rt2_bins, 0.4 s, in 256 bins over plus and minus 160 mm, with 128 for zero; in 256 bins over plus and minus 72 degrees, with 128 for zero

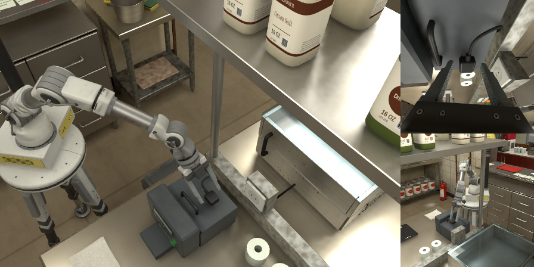R 695 -187 1039, 43 -20 -88, 68 71 17, 58. Camera 748 -754 2051, -9 62 -78, 99 14 0

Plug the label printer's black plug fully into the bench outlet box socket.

0 129 127 126 128 128 128 71
